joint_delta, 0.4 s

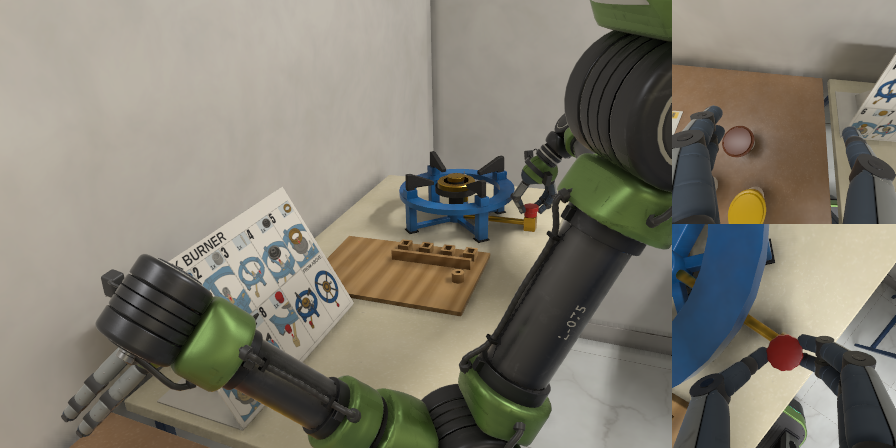R joints 70 26 73 44 -98 71, 364 -735 67, 19 -22 -96, -76 -65 0, 29, tips 0 -23 144, 12 23 146, -12 22 146. L joints 35 20 114 61 -111 75, 590 399 286, 67 0 -74, 0 -100 0, 126, tips 0 75 145, 12 -74 147, -12 -74 147. Torso joints 688. Base. Camera 75 784 719, 46 -79 -41, -88 -47 -8

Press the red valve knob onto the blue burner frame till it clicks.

R499501478499514487484t500536480i500468486m500469486 L498500500499500501500 B500500500
